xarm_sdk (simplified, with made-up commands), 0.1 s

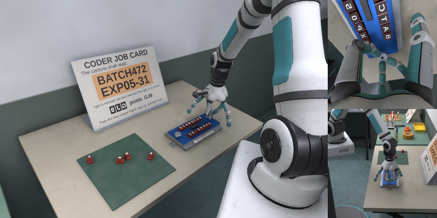R 309 -421 50, 0 0 -100, -6 -100 0, 21, tips 0 -18 133, 92 -30 144, 11 15 133, -10 15 133, -89 -29 145. Camera 174 427 604, 33 -77 -55, -90 -43 6
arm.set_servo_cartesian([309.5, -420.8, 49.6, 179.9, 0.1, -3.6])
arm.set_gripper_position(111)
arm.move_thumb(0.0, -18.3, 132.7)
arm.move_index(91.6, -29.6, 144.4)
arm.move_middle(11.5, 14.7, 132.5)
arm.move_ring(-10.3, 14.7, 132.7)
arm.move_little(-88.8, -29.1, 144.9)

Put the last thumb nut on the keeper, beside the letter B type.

arm.set_servo_cartesian([308.7, -420.4, 46.8, 179.9, 0.1, -3.6])
arm.set_gripper_position(31)
arm.move_thumb(0.0, -12.3, 129.2)
arm.move_index(91.3, -29.4, 144.6)
arm.move_middle(8.3, 10.0, 129.2)
arm.move_ring(-7.5, 9.9, 129.5)
